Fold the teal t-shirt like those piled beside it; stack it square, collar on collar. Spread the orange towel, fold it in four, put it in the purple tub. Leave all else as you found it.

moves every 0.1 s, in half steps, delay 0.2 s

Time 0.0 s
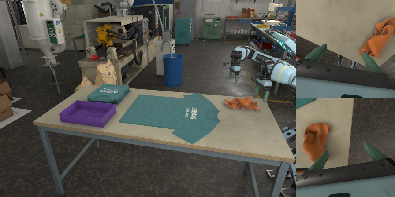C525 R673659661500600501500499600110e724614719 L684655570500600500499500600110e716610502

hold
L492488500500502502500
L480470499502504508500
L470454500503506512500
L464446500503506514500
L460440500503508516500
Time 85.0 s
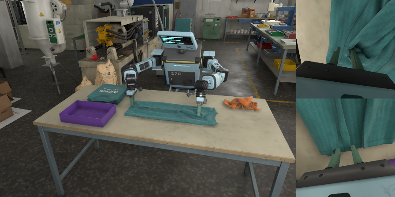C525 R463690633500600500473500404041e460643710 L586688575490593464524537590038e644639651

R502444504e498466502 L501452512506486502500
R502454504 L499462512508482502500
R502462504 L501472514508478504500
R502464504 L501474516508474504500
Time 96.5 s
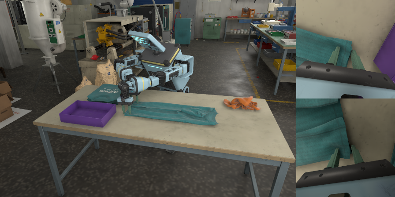C525 R468696647508600497404509528030e431632718 L456696601508599492404509526030e519641643

L496506500
R498508500502500500494 L496506500502500502494
hold
L496508502
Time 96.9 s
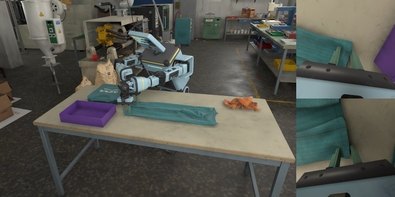C525 R468696647509600497404509528025e431632718 L456696601508599492404509526024e519641643

hold
R496508500500500502495 L496508502500502500495
hold
R494508502502500500500
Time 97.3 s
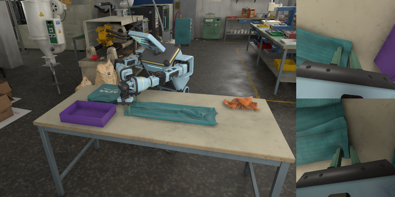C525 R468696647509600497404509527020e431632718 L456696601508599492404510526020e519641643

hold
R496508500502500502494 L496508502502500502493
hold
R494508502
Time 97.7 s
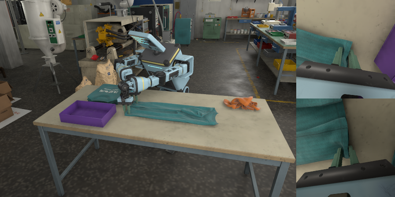C525 R468696647509600497404509527015e431632718 L456696601508599492404509526014e519641643

L494506502
R494510502502500500493 L494508502500500500493
R494508502502500500493 L496508502500500500493
hold
hold
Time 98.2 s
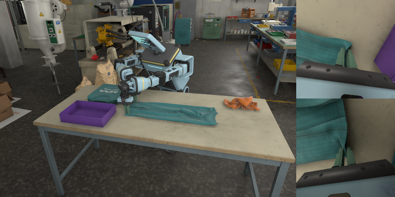C525 R468696647509600497404510527007e431632718 L456695601508599492404510526006e518641643

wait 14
R496510500
hold
hold
R496508502
hold
hold
hold
L496506502
R496510500
L498508500
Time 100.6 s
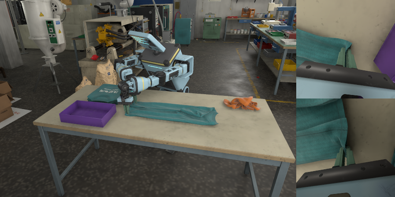C525 R468696647509600497404509527007e431632718 L456695601508599492404509526006e518641643

R496508502 L498508500
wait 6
R496510500
hold
hold
R496508502
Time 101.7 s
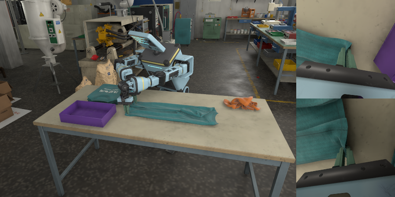C525 R468696647509600497404509527007e431632718 L456695601508599492404509526006e518641643

hold
hold
hold
hold
R496510500
hold
R496508502
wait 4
R496510500
hold
hold
hold
R498498500500502502500 L498498500
R500484500 L500488498502502502500
R504474498500500502495 L504476498
R508466498 L506468498
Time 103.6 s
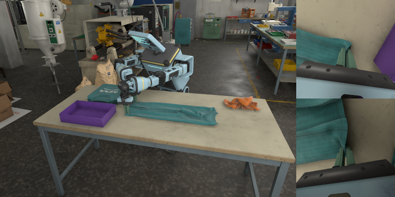C525 R468695647508600497404509528007e431631718 L456695601508599492404509526005e519640642

R510462497498500500500 L508466496500500500495
R510464497498500498500 L510464497498500500500
R512466497496500498500 L512464495
R514466497496500498500 L514468495
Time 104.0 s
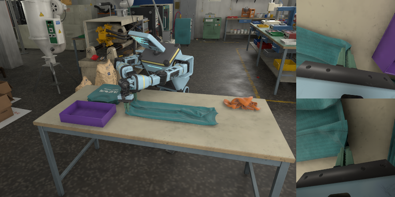C525 R469688646508600496404509527004e432628718 L457688600507599493404509527003e522637640

R512470497 L512470497
R510476497498500498500 L510474497
R506486498e500486502 L506486498
L502496498
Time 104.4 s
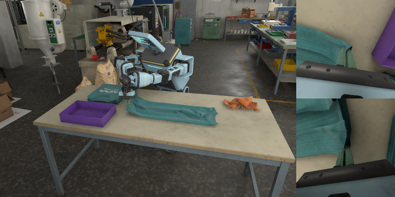C525 R472681646509599494404511527004e432625718 L460681599506599492404508527003e525634637

L500500500498500500500
L500500500
hold
hold
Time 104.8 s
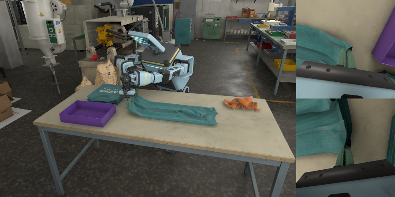C525 R473680645510599494404511527004e433623718 L460680599507599491404509527003e526634637

hold
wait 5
R506482498498500498500 L504484498500500502500
R512464497494500498500 L510466497500500504500
R518454497492500496500 L516454495500500504500
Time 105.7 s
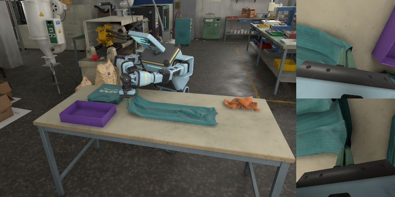C525 R473677645511599493405513527004e433623718 L461678599506599491404508527003e527634636

R520452497494500496500 L518452495500500504500
R522452495494498496500 L520452493500500504500
R524452493492498496500 L522452491500500504500e529474485
R526452493492500496500e510474503 L524454491500500506500e531474486
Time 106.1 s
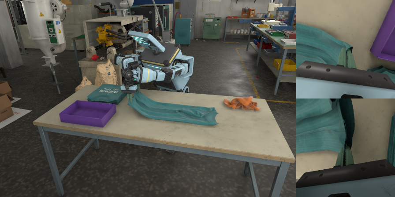C525 R478667644514598487405517526004e433619719 L465667597502600491404505527003e532630633

R526454493492500498500 L524456491500500506500
R524458491492500498500 L524458491500502506500
R520470493494500498500 L522468493500502506500
R512482497 L512482497
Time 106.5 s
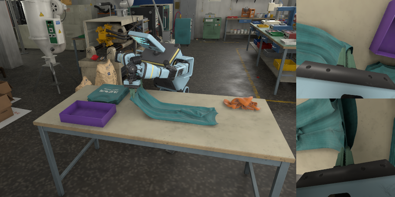C525 R483658643516597482405520525004e436614719 L470659596498600490404501527003e539625629

hold
hold
hold
hold
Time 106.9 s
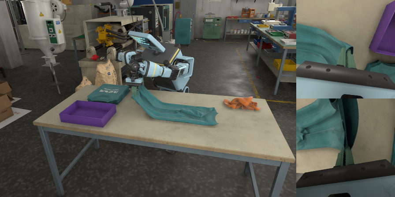C525 R485656642516597481405520524004e437613719 L472656595497599490404500528003e541625629

B499501500
B498504500
B497507500
B495511500
B494514500
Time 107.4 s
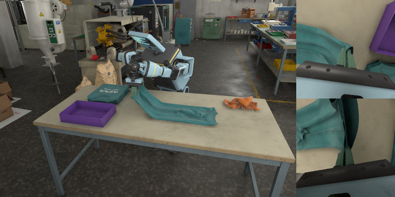C525 R485656642516597481405521525004e438613718 L472656595497599490404500528003e543625628

B493516500
B491519500
B490522500
B489525500
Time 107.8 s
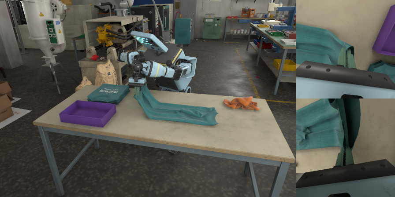C525 R492656640516597481405520524004e445613716 L479656593497599490404500528003e550625626

B488527500
B486529500
B485531500
B485533500
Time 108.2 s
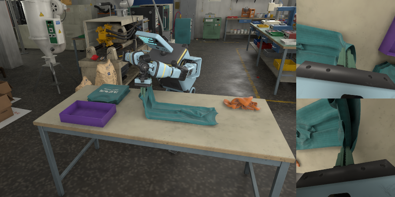C525 R504656637516597481405520525004e458613712 L491657590497599490404500528003e562625622

B485534500
B484536500
B483537500
B482538500
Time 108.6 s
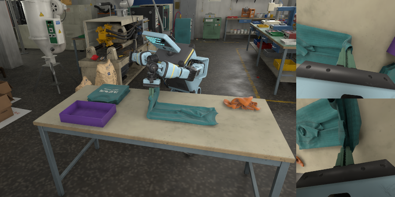C525 R522656632516597481405520524004e474613708 L509657585497599490404500528003e578625618

B482539500
B482539500
B483539500
B483538500
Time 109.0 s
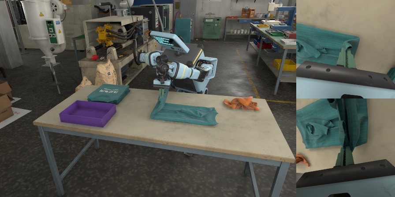C525 R538656627516597481405520525004e492613703 L525656580497599490404500528003e596625613

B482538500
B482538500
B483537500
B484535500
